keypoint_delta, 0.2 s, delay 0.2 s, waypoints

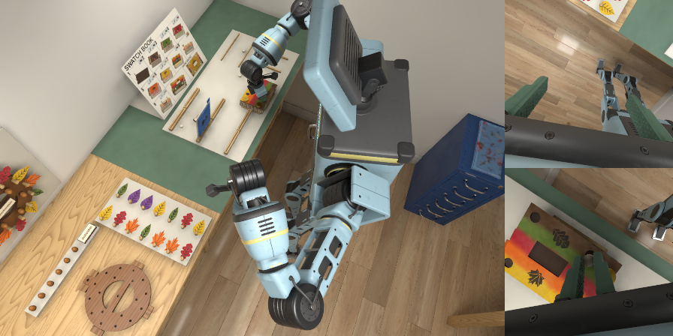R 125 1240 1004, 32 94 12, 36 0 -93, 15. L 31 891 327, 0 100 0, 16 0 99, 110. Base. Camera 2120, 5 89 45, 100 -6 0

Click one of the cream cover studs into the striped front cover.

R505516500504499486494499513 L501500500498501500498500500 B500500500
